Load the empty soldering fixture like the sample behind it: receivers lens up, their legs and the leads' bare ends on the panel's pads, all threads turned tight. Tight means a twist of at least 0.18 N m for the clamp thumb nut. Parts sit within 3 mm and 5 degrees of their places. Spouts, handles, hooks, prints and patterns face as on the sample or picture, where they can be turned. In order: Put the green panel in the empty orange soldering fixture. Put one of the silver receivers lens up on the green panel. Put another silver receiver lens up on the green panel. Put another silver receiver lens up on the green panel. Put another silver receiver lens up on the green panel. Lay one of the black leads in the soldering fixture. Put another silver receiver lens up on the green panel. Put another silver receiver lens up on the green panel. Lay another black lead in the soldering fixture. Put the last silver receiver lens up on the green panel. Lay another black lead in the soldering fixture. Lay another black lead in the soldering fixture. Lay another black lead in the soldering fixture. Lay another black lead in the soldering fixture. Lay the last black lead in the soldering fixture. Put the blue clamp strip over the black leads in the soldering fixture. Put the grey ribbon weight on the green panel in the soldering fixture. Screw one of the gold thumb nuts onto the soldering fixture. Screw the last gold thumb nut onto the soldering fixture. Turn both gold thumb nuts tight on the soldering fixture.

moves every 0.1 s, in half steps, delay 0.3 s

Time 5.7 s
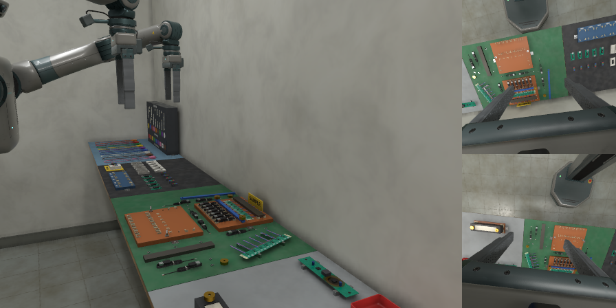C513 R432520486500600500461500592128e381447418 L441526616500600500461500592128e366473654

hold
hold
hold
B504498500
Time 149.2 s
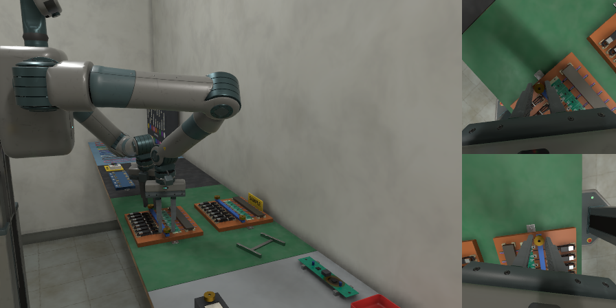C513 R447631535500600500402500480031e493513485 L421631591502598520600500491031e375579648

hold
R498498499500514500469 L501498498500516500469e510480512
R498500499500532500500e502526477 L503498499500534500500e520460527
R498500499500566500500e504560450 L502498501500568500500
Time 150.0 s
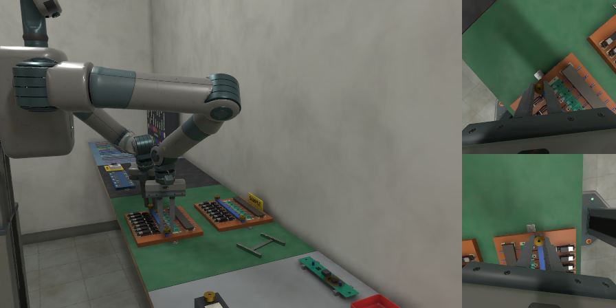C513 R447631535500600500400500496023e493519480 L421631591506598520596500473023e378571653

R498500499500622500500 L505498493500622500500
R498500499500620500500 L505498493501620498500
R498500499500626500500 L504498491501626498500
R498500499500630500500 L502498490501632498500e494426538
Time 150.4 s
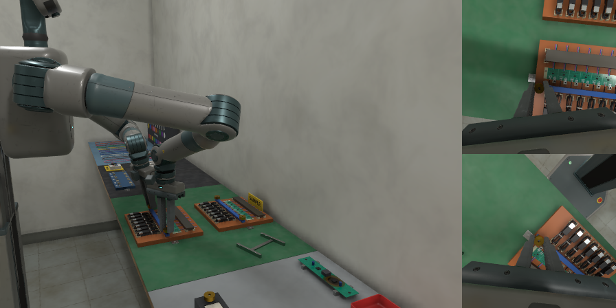C513 R447631535500600500420500560023e492527474 L422631591517598511557500418023e377562660

R498500499500630500500 L500498489501632498500e503426531
R498500499501628498500 L500500489500630500500e514428525
R497500501501626498500 L498498489500628500500e523432518
R497500501502626501500 L495498490498626499500e535432509
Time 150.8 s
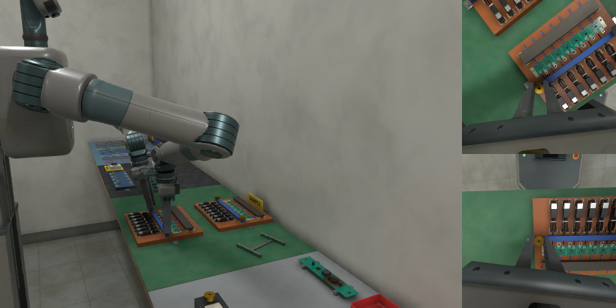C513 R447631535500600499483501599023e490537467 L422631590520598497484500401023e374550668

R497500501502626501500 L495498490498626499500e547436501
R497500501503626499500 L493498491498626499500e557440492
R497500501503624499500 L493498491498626499500e563444486
R497500501503622499500 L492498493498624499500e571448478
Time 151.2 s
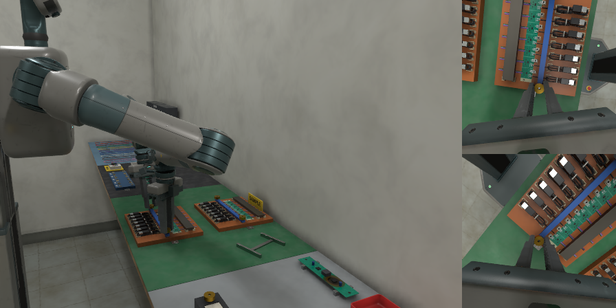C513 R447631535500600499558501582023e487547463 L422631589512598484419500441023e377538671

R497500501503622499500e482536485 L491498495498624499500e574454470
R497500501503626499500 L491498496498628499500e578456464
R497500501501632498500 L490498498498634499500
R497500501501638498500 L490498498499638502500
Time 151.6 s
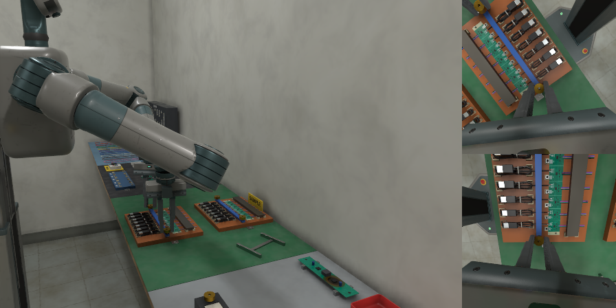C513 R447631535500600499600501509023e482557458 L421631589495598480403500523023e391525668

R497500501501642498500 L491498501499642502500e575482450
R497500501501644498500e460556487 L492498503499644502500e560504456
R499500502501644498500 L494498504499646502500
R499500502501636498500 L496498505499640502500e551500455
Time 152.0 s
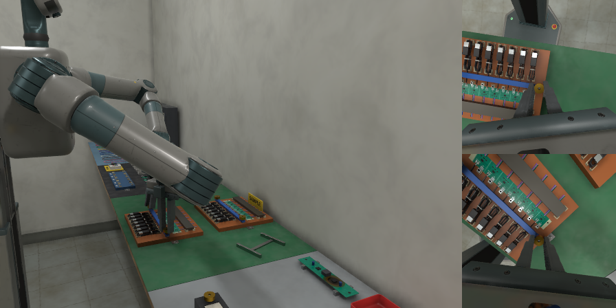C513 R447631535499600499575500434023e477566456 L420631589482598490450500586023e404519661

R500500500501626498500 L496498505499632502500e536508467
R498500499501598498500e475530497 L497498503499604502500
R498500499501568498500e496504499 L497498503499574502500
R498500499500536500500 L497498501501542503500
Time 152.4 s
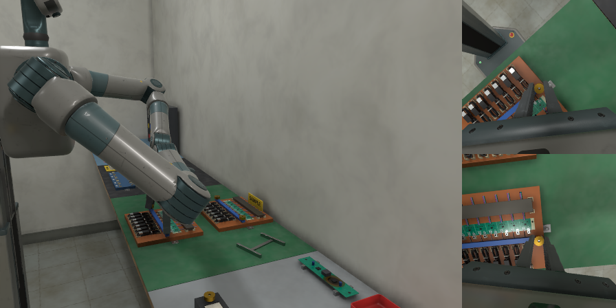C513 R447631535500600500499500400023e469576454 L420631590481598507533500594023e413520654

R498500499500514500510 L496498500501518503510
R498500499500492500508 L496498500500492500508
R498500499500470500500 L494498498500470500500
R499498502500434500500 L495498496500436500500
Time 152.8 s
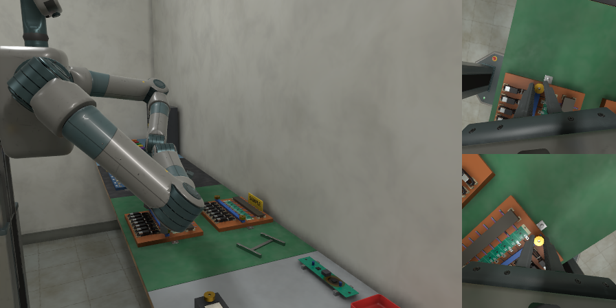C513 R447631535500600500461500408023e469577454 L420631591485598514568500573023e415520651

R497498501500402500500e536454507 L496500494500404500500
R500498500500378500500 L497500492500378500500
R498498499500364500500 L497500492500364500500
R498498499502358501500 L497498490500358500500
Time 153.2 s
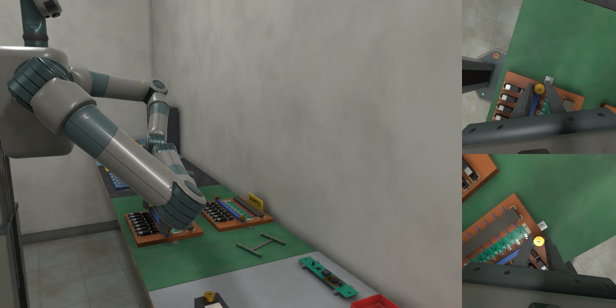C513 R447632535500600500477500403031e470575454 L420631591483598512556500583031e413521653

R498498499502356501500e542436514 L501498492498356499500e421530549
R499498497500358500500 L502498490498358499500
R499498497500362500500 L504500491500360500500
R498498499499366502500 L505498493500366500500
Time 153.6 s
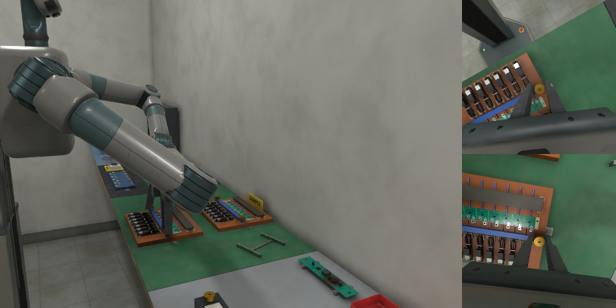C513 R447632535500600500553500415031e478565456 L419631589479598496480500598031e402527661

R498498499499370502500 L506498496500370500500
R499498497499372502500e526444523 L507498498501374498500e432534521
R499498497500374500500 L507498498501374498500
R499498497500376500500 L507498498501374498500
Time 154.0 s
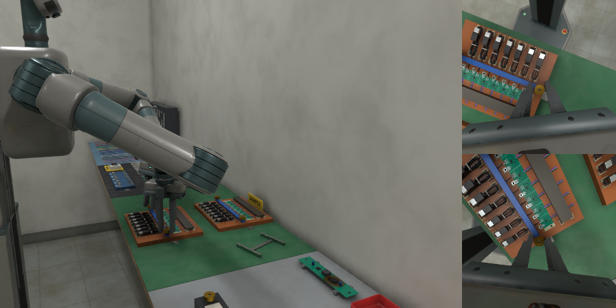C513 R447632535500600500600500495031e485552460 L420631588491598481408499540031e385535669

R496498499500376500500 L504500500498374499500e453548499
R498498499500376500500 L506500502498374499500
R501498498500374500500e517444528 L505498504498374499500
R501498498499374502500 L503498503501374498500
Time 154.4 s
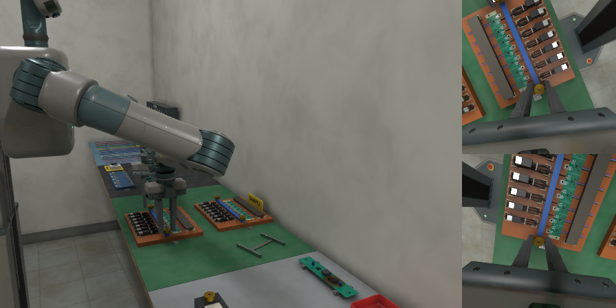C513 R447632535500600500575500566031e489543465 L422631588507598481406500465031e374542671

R499498497499372502500 L502498505501372498500
R499498497500368500500e512442535 L500498504501368498500e504572463
R499498497500364500500 L500498506500362500500
R498498499500360500500 L498498506500360500500
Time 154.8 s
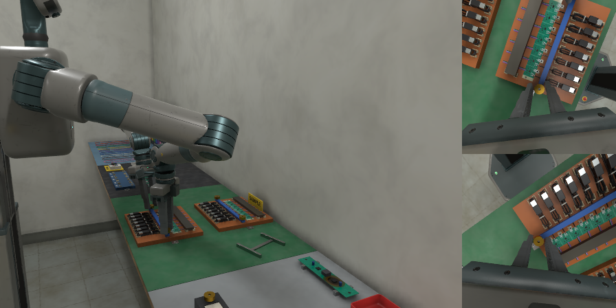C513 R447632535500600500517500599031e491536468 L422631589518598489449499414031e370550669

R498498499500358500500 L495500507502356501500e519580439
R498498499500356500500 L493500506502356501500e519578434
R499498497500360500500 L494498504503358499500e517574434
R499498497500364500500 L492498503503364499500
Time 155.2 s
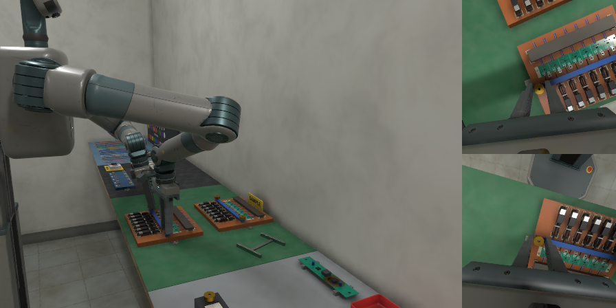C513 R447632535500600500430500572031e493523477 L423631590519598507539499408031e371567659

R499498497500384500500e494442549 L491498501503384499500e509552448
R499498497498414499500 L492498499502414501500e513524471
R499498497498448499500 L494498498502448501500e517502489
R498498499500476500500 L498498499
